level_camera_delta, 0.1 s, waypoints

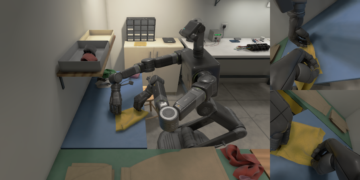R -105 724 842, 0 100 -2, 7 -2 -100, 2, tips 15 41 121, 21 59 124, 4 59 124, -12 57 121, -28 58 109. L 29 724 886, -2 100 0, 95 2 30, 0, tips 16 -42 122, 21 -56 124, 4 -56 124, -12 -54 122, -28 -56 109. Base. Camera 1538, 0 55 84, 100 0 0

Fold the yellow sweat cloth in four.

R500475510502513500498t500501500i500498499m500500500r500501500l500501500 L505475495500512499500t500495499i499505499m500501500r500501500l500501500 B500500500
